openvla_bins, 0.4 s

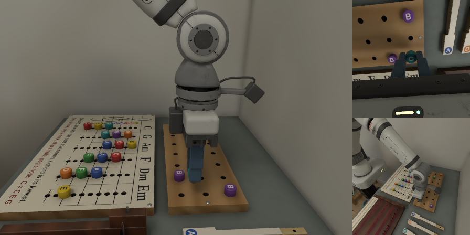R 31 92 454, -2 93 37, 7 37 -93, 21. Camera 305, 2 -93 -37

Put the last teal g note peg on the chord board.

52 127 125 128 128 128 27
